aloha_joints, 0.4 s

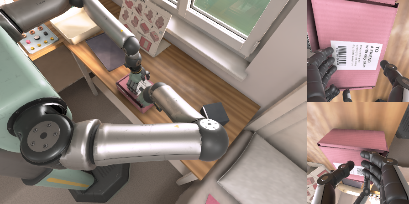R joints 94 47 -125 120 -31 -16 -32, 468 -102 886, 23 42 -88, -97 -1 -26, 14, tips 0 -17 145, 23 14 147, 0 15 147, -23 15 146. L joints 95 5 -118 93 -62 -4 -2, 509 -14 879, 14 -1 -99, 99 1 14, 100, tips 0 59 145, 23 -59 146, 0 -59 146, -23 -55 147. Torso joints 785. Base. Camera 148 -462 1696, 36 33 -87, 72 -69 3
[1.663, 0.079, -2.059, 1.619, -1.075, -0.072, -0.030, 0.80, 0.000, 0.059, 0.145, 0.023, -0.059, 0.146, 0.000, -0.059, 0.146, -0.023, -0.055, 0.147, 1.634, 0.814, -2.174, 2.101, -0.542, -0.274, -0.557, 0.11, 0.000, -0.017, 0.145, 0.023, 0.014, 0.147, 0.000, 0.015, 0.147, -0.023, 0.015, 0.146, 0.785, 0.000, 0.000, 0.000]

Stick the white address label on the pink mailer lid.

[1.770, 0.177, -1.995, 1.762, -1.150, -0.029, 0.004, 0.79, 0.000, 0.059, 0.145, 0.023, -0.058, 0.146, 0.000, -0.058, 0.146, -0.023, -0.059, 0.146, 1.779, 0.946, -2.131, 2.222, -0.679, -0.192, -0.505, 0.11, 0.000, -0.017, 0.145, 0.023, 0.018, 0.147, 0.000, 0.015, 0.147, -0.023, 0.015, 0.146, 0.785, 0.000, 0.000, 0.000]
